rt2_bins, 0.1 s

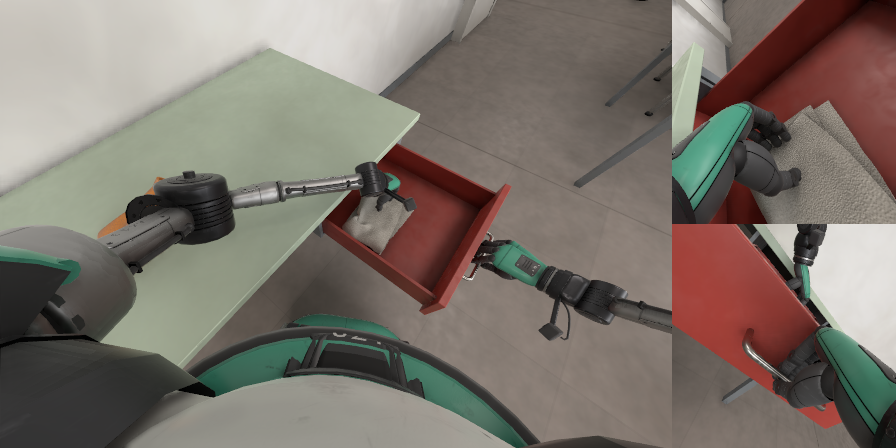R 377 -322 694, 38 26 -89, 46 78 43, 0, tips 14 39 124, 20 50 125, 4 47 124, -13 53 122, -27 49 109. L 532 -70 691, 0 1 -100, -86 50 1, 37, tips 15 -21 125, 21 -73 126, 4 -73 125, -13 -74 122, -28 -76 109. Base. Head 9 54. Camera 123 11 1277, 47 9 -88, 15 -99 -2

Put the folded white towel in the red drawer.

0 128 128 128 128 128 128 255 128 128 128 128 128 128 128 128 128 128 128 128 128 128 128 129 128 126 128 128 128 157 128 128 128 128 128 128 128 128 128 128 128 128 128 128 128 128 128 128 128 128
